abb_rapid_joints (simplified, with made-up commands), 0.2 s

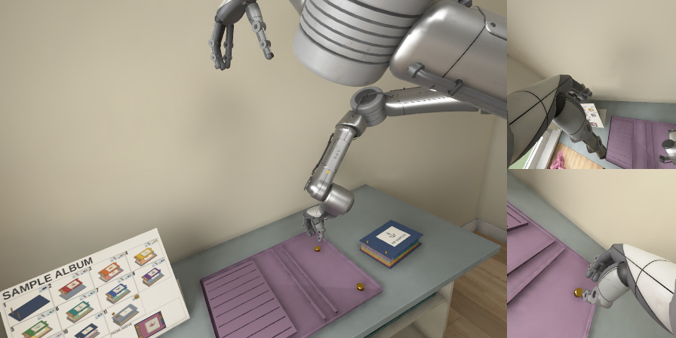R joints 85 30 -106 86 -127 74 -56, 637 -101 74, 2 -2 -100, 82 -57 3, 25, tips 15 31 133, 26 71 135, 7 72 135, -11 43 70. L joints 113 43 -58 79 80 -101 59, 691 76 706, 0 0 -100, -100 0 0, 104, tips 9 10 133, 25 -112 135, 6 -113 135, -11 -113 131. Torso joints 810. Base. Camera 379 609 690, 51 -77 -38, -86 -48 -18
T_ROB_R: MoveAbsJ [85.3,29.7,-105.9,86.0,-127.0,73.8,-55.6], v10, fine, tool0;
T_ROB_R: g_MoveTo 24.8;
T_ROB_R: Set_thumb [15.3,30.6,133.5];
T_ROB_R: Set_index [25.6,70.9,134.8];
T_ROB_R: Set_middle [7.0,72.3,134.6];
T_ROB_R: Set_ring [-10.9,43.3,70.5];
T_ROB_L: MoveAbsJ [113.1,43.1,-58.2,79.4,80.2,-101.0,59.2], v10, fine, tool0;
T_ROB_L: g_MoveTo 103.7;
T_ROB_L: Set_thumb [8.8,9.9,133.1];
T_ROB_L: Set_index [24.9,-112.4,134.9];
T_ROB_L: Set_middle [6.5,-112.6,135.3];
T_ROB_L: Set_ring [-11.3,-113.2,131.3];
Set_torso [809.5];
Set_base [0.0,0.0,0.0];

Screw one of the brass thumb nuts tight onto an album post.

T_ROB_R: MoveAbsJ [84.9,29.6,-106.1,85.8,-127.5,73.7,-55.3], v20, fine, tool0;
T_ROB_R: g_MoveTo 27.9;
T_ROB_R: Set_thumb [15.3,28.6,134.5];
T_ROB_R: Set_index [25.6,72.8,135.8];
T_ROB_R: Set_middle [7.0,73.3,135.6];
T_ROB_R: Set_ring [-10.9,43.3,71.5];
Set_base [0.1,0.0,0.0];
